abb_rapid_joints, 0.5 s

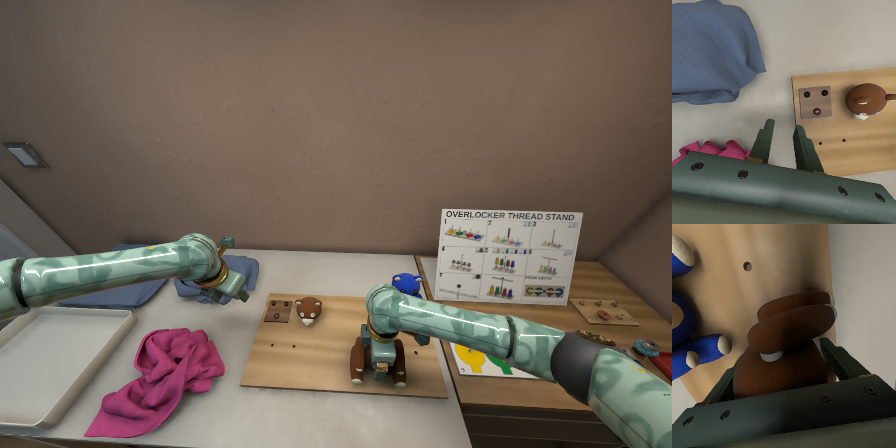R joints 56 25 -83 97 85 -101 13, 394 -88 44, -1 0 -100, -100 0 1, 96. L joints 81 58 -99 105 86 -69 -125, 486 281 136, 25 -9 -96, -32 -95 0, 27. Torso joints 368. Base. Camera 142 4 657, 79 4 -62, 5 -100 0
T_ROB_R: MoveAbsJ [55.5,25.4,-83.0,97.1,84.6,-101.3,13.0], vmax, fine, tool0;
T_ROB_R: g_MoveTo 95.8;
T_ROB_L: MoveAbsJ [80.9,57.6,-99.1,105.0,86.1,-69.0,-125.3], vmax, fine, tool0;
T_ROB_L: g_MoveTo 27.4;
Set_torso [367.7];
Set_base [0.0,0.0,0.0];

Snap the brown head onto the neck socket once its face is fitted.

T_ROB_R: MoveAbsJ [63.4,27.0,-82.0,105.6,96.9,-111.2,21.8], vmax, fine, tool0;
T_ROB_L: MoveAbsJ [80.9,57.6,-99.1,105.1,86.2,-69.0,-125.3], vmax, fine, tool0;
